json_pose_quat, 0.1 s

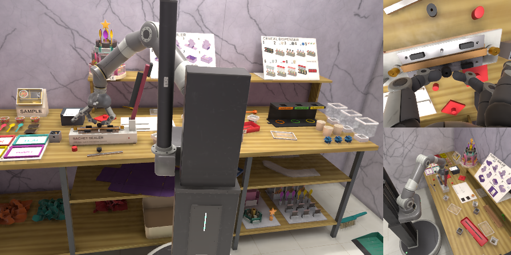R 475 505 94, 1 9 -100, 9 99 9, 22, tips 0 -24 158, 30 124 157, 0 22 160, -30 123 159. Base. Camera -1008 149 739, 91 -8 -40, -6 -100 7
{"arm": {"position": [0.475, 0.505, 0.094], "rotation": [0.003, 0.045, 0.998, 0.044], "gripper": 0.022, "thumb": [0.000, -0.024, 0.158], "index": [0.030, 0.124, 0.157], "middle": [0.000, 0.022, 0.160], "ring": [-0.030, 0.123, 0.159]}, "base": [0.000, 0.000, 0.000]}

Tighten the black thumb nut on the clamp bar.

{"arm": {"rotation": [0.003, 0.049, 0.998, 0.044], "gripper": 0.015, "thumb": [0.000, -0.019, 0.158], "middle": [0.000, 0.017, 0.160], "ring": [-0.030, 0.125, 0.156]}}
